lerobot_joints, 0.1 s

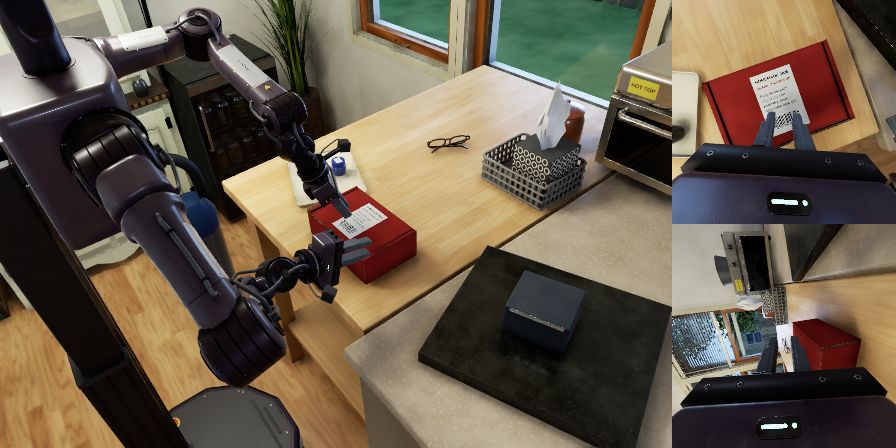R joints 11 64 -81 117 66 -23 -50, 454 -251 145, 97 1 -24, -24 0 -97, 19. L joints 91 2 -113 87 -54 -20 -31, 507 -99 130, 39 -18 -91, -41 -91 0, 24. Torso joints 921. Base. Camera 28 -921 887, 37 67 -64, 83 -55 -10
{"right_j1.pos": 11.0, "right_j2.pos": 63.8, "right_j3.pos": -81.4, "right_j4.pos": 117.4, "right_j5.pos": 66.3, "right_j6.pos": -23.3, "right_j7.pos": -49.8, "right_grip.pos": 17, "left_j1.pos": 90.7, "left_j2.pos": 1.8, "left_j3.pos": -113.4, "left_j4.pos": 86.6, "left_j5.pos": -53.6, "left_j6.pos": -19.9, "left_j7.pos": -31.4, "left_grip.pos": 22, "t1.pos": 920.5, "forward.pos": 0.0, "left.pos": 0.0, "turn_left.pos": 0.0}

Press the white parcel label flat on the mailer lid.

{"right_j1.pos": 10.9, "right_j2.pos": 69.1, "right_j3.pos": -80.7, "right_j4.pos": 119.9, "right_j5.pos": 64.9, "right_j6.pos": -23.2, "right_j7.pos": -46.9, "right_grip.pos": 47, "left_j1.pos": 94.3, "left_j2.pos": 9.5, "left_j3.pos": -112.1, "left_j4.pos": 97.0, "left_j5.pos": -56.0, "left_j6.pos": -20.5, "left_j7.pos": -29.4, "left_grip.pos": 54, "t1.pos": 920.6, "forward.pos": -0.1, "left.pos": -0.1, "turn_left.pos": 0.0}
